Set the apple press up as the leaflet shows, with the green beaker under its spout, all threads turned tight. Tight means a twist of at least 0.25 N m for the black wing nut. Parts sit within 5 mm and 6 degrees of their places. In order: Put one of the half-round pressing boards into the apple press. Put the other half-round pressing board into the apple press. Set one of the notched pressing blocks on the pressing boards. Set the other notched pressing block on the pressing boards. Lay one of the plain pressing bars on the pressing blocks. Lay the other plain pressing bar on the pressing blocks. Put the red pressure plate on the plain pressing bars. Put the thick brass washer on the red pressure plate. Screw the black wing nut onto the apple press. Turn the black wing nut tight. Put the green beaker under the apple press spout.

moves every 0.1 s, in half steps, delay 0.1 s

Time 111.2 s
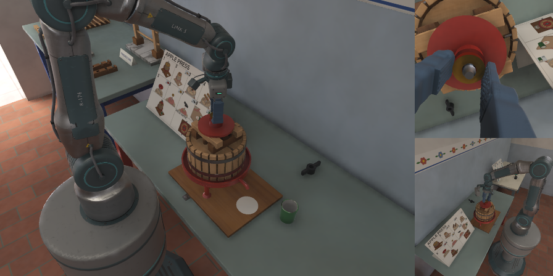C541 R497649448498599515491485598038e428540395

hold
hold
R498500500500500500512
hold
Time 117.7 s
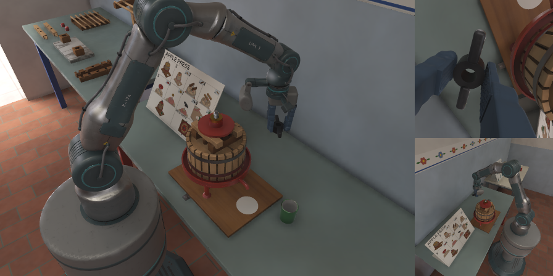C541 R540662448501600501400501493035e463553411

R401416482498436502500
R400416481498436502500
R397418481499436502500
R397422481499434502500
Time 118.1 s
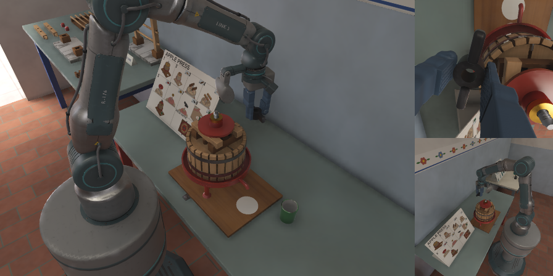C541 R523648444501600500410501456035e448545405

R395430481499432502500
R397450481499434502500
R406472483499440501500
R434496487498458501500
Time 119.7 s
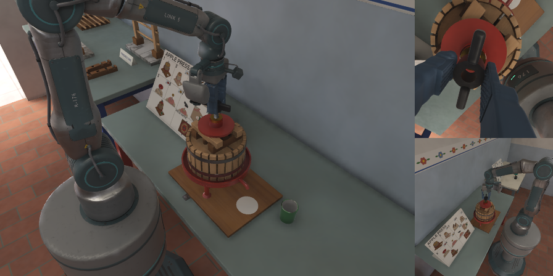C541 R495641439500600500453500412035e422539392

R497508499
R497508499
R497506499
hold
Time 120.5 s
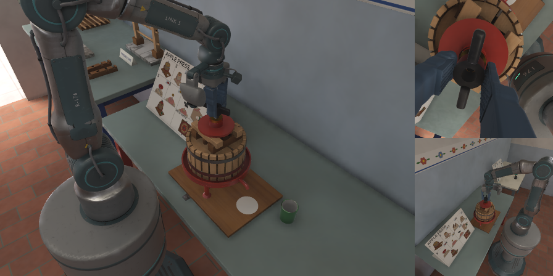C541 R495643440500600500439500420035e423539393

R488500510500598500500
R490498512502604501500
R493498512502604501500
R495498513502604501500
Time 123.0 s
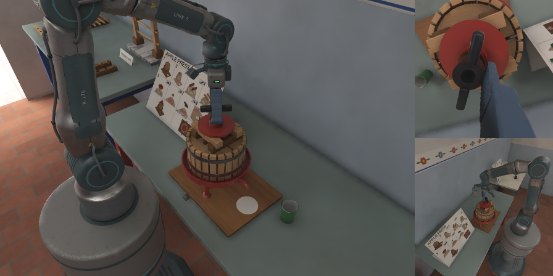C541 R498643449499600500497500600090e429540398

R548486506
R555494474
R548498442
R523498419
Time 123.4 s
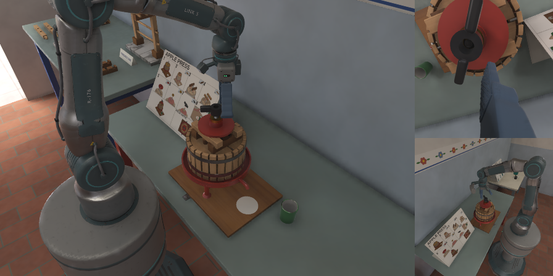C541 R507641448499600500497500600090e434541399

R494498410
R463498422500500498500
R434498449
R417500481
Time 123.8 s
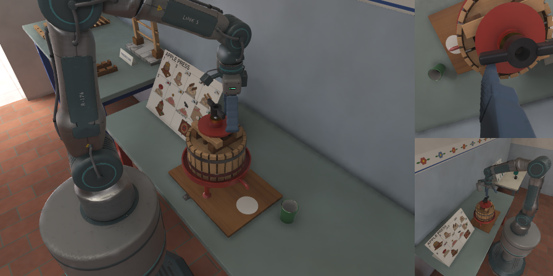C541 R506641433500600500497499600090e428539394

R410500500
R421500525
R440498556
R471498581
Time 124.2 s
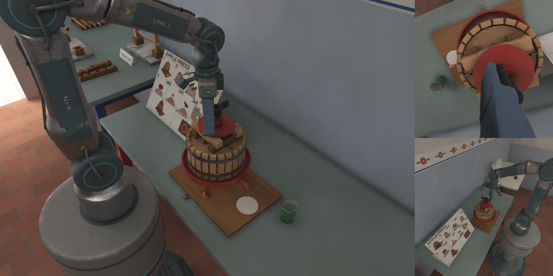C541 R489641434501600500497500600090e415539387

R502500590
R535500575
R562500549
R579500517
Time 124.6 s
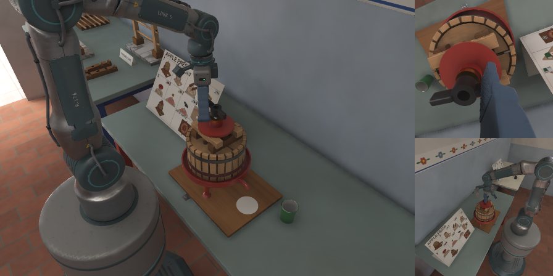C541 R491641450500600499497501600090e426539396

R586500496
R577498473
R558498442
R527498419
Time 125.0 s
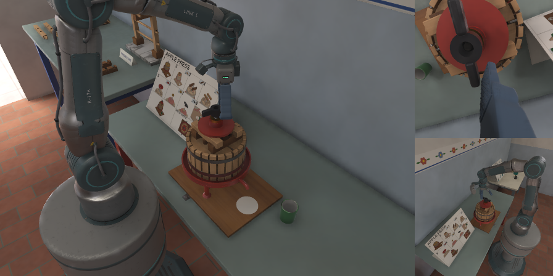C541 R507642448499600500497500600090e434541399

R494498408
R463498422
R434498451
R417498481
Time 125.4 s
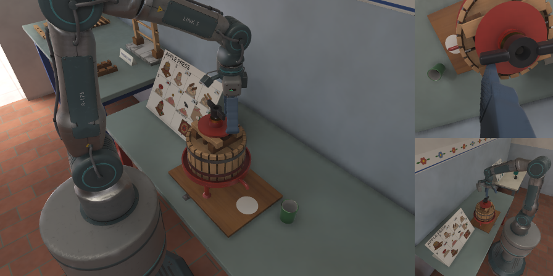C541 R505642432500600501497499600090e425539393

R410498500
R419500525
R440500556
R469500581
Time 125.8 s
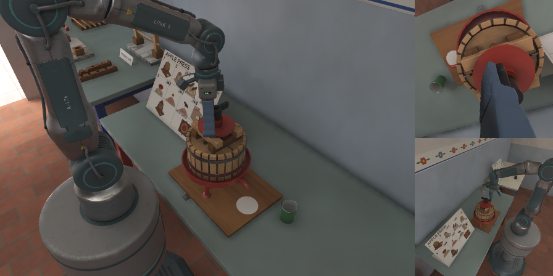C541 R490642433501600500497500600090e416539388

R500500590
R515500571
R513500537
hold
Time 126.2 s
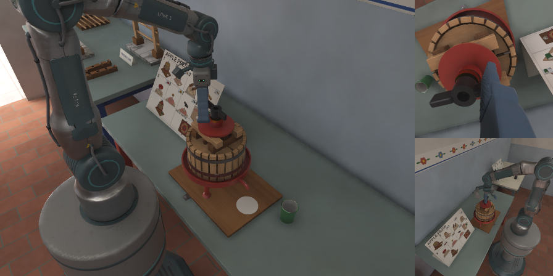C541 R488642448500600499497501600090e422539393

R498496498
hold
R504498500
R532498505
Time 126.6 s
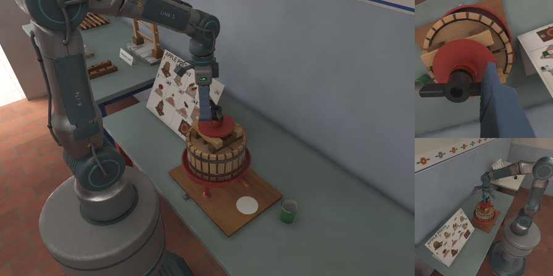C541 R489642450500600500497500600090e423539394

R562498511
R584500506
R582500491
R568500461
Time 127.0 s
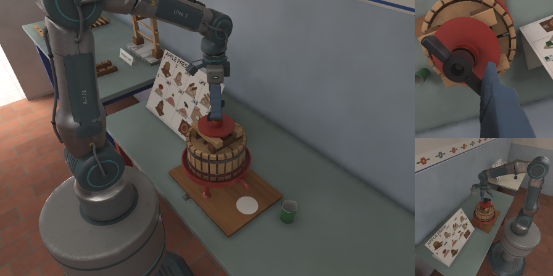C541 R499642451500600500496500600090e430540399

R547498434
R518498415
R490498413
R455498432
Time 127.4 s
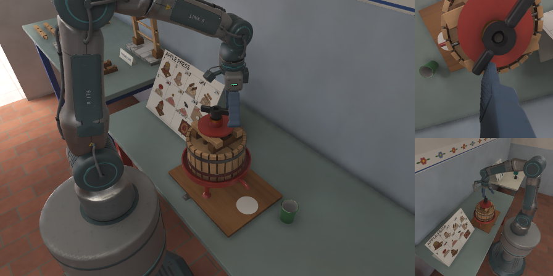C541 R509643441500600500497500600090e433540398

R430498459
R415498483
R416500501
R425500529
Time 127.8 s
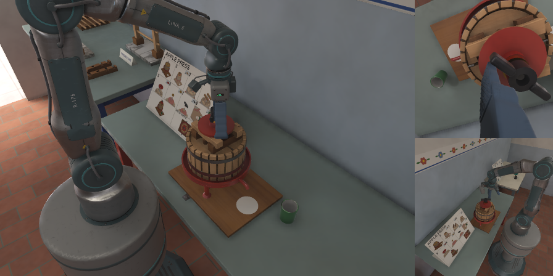C541 R498643431500600500497500600090e421539391

R440500558
R467500579
R499500584
R535500569
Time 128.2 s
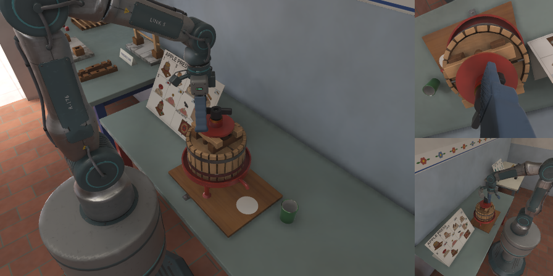C541 R486643442501600499497501600090e420539391

R562498549
R577498525
R582498505
R575500475
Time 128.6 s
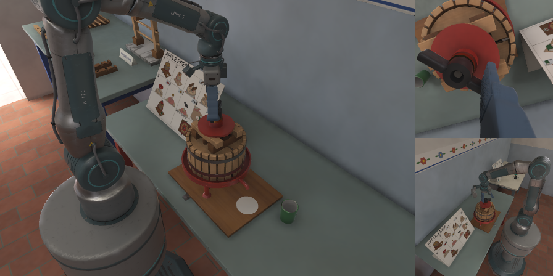C541 R497643451500600499497501600090e429540398

R564500449
R537498425
R510498414
R471498421
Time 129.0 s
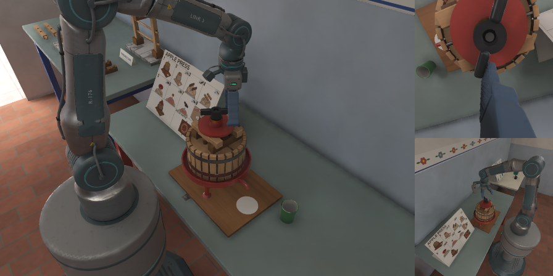C541 R509644443499600500497500600090e435541399

R440498439
R421498467
R416498489
R419500517
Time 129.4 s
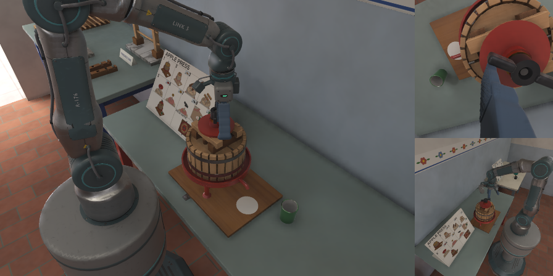C541 R500644431500600501497499600090e423539392

R426500539
R449500566
R477498579
R499500570
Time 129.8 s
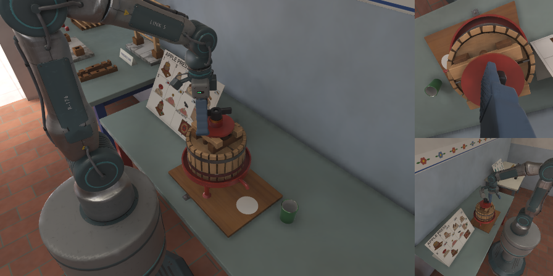C541 R486644437501600500497500600090e417539388

R510500546
R513498527
R513498523
R511498518
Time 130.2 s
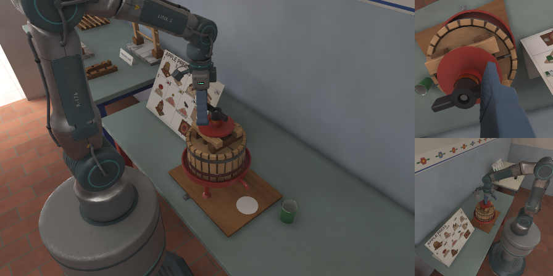C541 R487644447500600498497502600090e423539394

hold
hold
R500494504
R492490494
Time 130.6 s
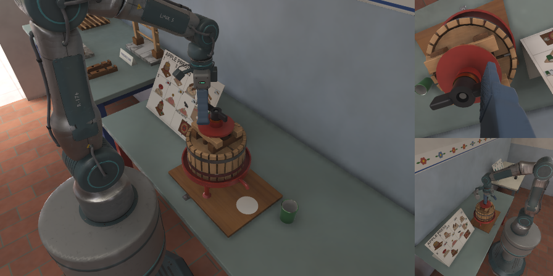C541 R487644447499600498497502600090e423539394

R490474494
R496458492
R511454484502488500500
R527458473500474500500
